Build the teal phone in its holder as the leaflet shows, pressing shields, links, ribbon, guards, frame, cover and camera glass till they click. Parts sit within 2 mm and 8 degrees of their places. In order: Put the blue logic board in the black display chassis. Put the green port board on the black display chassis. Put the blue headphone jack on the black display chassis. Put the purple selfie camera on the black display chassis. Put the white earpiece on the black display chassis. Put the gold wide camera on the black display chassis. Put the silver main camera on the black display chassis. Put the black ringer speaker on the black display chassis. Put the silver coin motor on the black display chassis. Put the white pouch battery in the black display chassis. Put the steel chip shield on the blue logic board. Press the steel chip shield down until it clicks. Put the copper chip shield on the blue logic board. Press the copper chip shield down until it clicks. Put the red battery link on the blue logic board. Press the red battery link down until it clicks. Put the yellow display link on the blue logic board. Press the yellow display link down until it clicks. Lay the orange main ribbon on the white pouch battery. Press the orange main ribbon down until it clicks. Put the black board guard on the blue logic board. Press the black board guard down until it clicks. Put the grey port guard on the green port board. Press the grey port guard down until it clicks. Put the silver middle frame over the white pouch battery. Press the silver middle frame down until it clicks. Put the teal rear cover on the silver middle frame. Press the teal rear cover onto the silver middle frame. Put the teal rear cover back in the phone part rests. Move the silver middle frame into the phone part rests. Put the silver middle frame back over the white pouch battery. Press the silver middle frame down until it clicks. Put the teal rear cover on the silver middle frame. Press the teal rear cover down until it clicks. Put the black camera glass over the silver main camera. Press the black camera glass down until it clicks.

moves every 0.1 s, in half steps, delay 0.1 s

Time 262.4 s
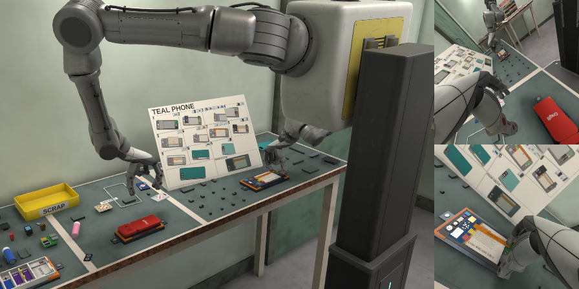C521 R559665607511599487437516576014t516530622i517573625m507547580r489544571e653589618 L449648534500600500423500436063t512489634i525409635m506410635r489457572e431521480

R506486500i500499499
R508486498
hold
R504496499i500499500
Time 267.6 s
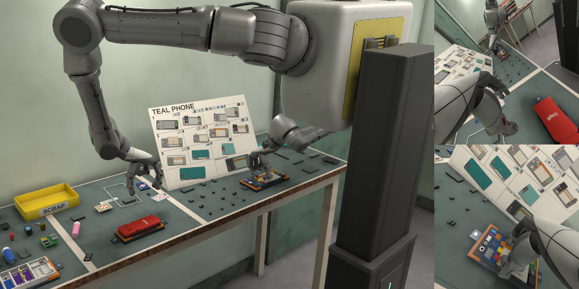C521 R544667594510599488437515576011t516530622i519568620m507547580r489544571e637601613 L449648534500600500423500436063t512489634i525409635m506410635r489457572e431521480

R506532494498500499500i499505505
Ri498507507
Rt500501500i498508506
Rt500507499i499501504m500500498r500500498
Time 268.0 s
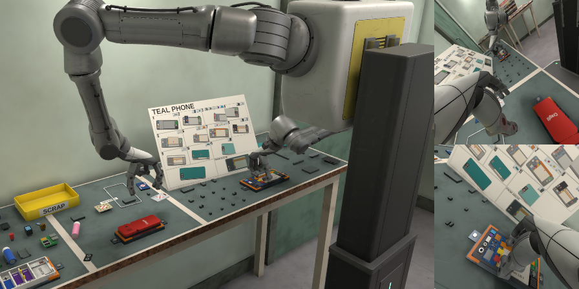C521 R543668595508599488437514576011t516529622i519566618m507547580r489544571e638601613 L449648534500600500423500436063t512489634i525409635m506410635r489457572e431521481

R510528491t501513497i500496502m500500496r500500497
Rt501516496i501492500r500500497
R510520491t500512498i500495502m500500497r500500497
R508506493t500508500i499500504m500500497r500500497
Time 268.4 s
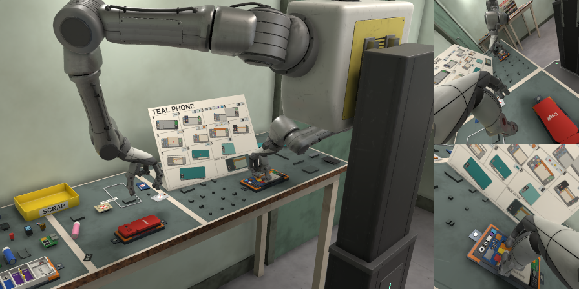C521 R544669594509599488437515576002t517535620i520560617m507547576r489544568e638601613 L449648534500600500423500436063t512489634i525409635m506410635r489457572e431521481

R506498494t499494503i498512508m500500502r500500504e493496504
R505496494t498492502i497514507m499501504
R505498496t498490502i497516507
Rt499497500i497515505m500500502r500500501
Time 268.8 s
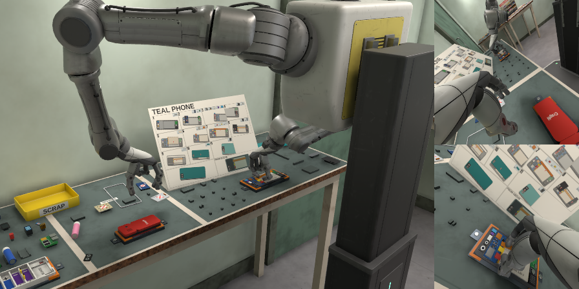C521 R544667594510599487437516576011t516529623i519567622m506547578r489544571e637601614 L448648534500600500423500436063t512489634i525409635m506410635r489457572e431521480

R504504499i497514505m500500502
Ri497514505
R502500501500500500500m500500501
Ri497514505
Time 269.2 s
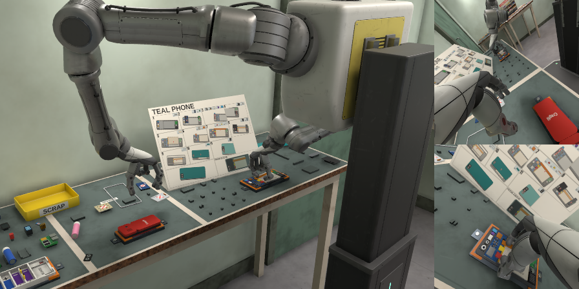C521 R544666593509599487437516576014t516529622i518572623m507547580r489543571e637600614 L449648534500600500423500436063t512489634i525409635m506410635r489457572e431521481

R502504501
hold
Ri498510503
hold
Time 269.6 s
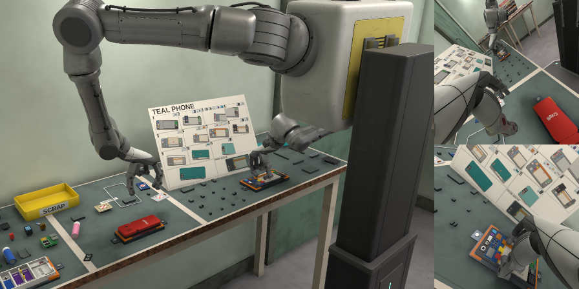C521 R544666593509599488437515576015t516529622i517574624m507547580r489543571e637600614 L449648534500600500423500436063t512489634i525409635m506410635r489457572e431521481

Ri498509503
R508510498i499508503
R511512496
R511512496i499507502
